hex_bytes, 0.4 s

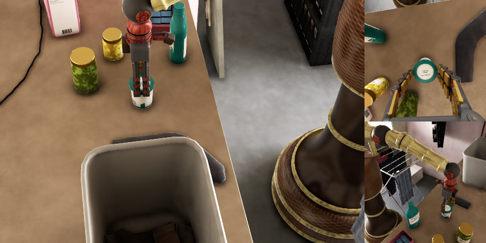R -81 1302 1156, 0 100 0, 8 0 -100, 72. Camera 2343, 2 79 61, 100 -3 0

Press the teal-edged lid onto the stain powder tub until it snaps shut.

8187FB85E800800800864
